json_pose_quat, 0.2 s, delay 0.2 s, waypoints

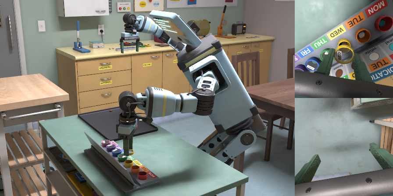R 524 -342 335, 1 0 -100, 76 65 1, 110. L 424 669 93, 0 0 -100, 17 98 0, 40. Base. Camera 272 1922 702, 6 -95 -29, -100 -6 0
{"right": {"position": [0.524, -0.342, 0.335], "rotation": [0.002, 0.421, 0.907, 0.003], "gripper": 0.110}, "left": {"position": [0.424, 0.669, 0.093], "rotation": [0.001, 0.087, 0.996, 0.002], "gripper": 0.040}, "base": [0.000, 0.000, 0.000]}

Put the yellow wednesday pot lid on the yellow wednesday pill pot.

{"right": {"rotation": [0.002, 0.417, 0.909, 0.002]}, "left": {"position": [0.425, 0.670, 0.081], "rotation": [0.001, 0.087, 0.996, 0.004], "gripper": 0.035}}
